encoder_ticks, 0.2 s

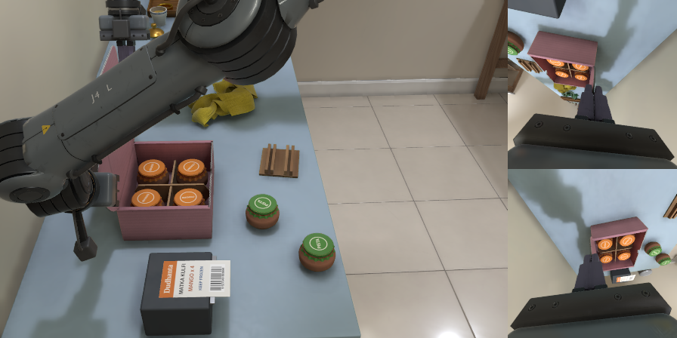R joints 57 0 -63 21 -66 -10 -6, 558 -33 220, -8 39 -92, -98 -20 0, 2. L joints 37 34 -47 34 -67 17 -14, 494 292 179, 12 -70 -70, 98 17 0, 6. Torso joints 748. Base. Camera 147 880 754, 12 -77 -63, -99 -16 1
2699,2049,1328,2284,1292,1936,1985,2,2473,2431,1515,2434,1285,2246,1893,6,748,0,0,2048

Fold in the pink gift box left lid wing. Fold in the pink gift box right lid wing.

2647,2113,1365,2437,1299,1873,2080,0,2380,2463,1612,2564,1322,2185,1965,0,748,0,0,2048
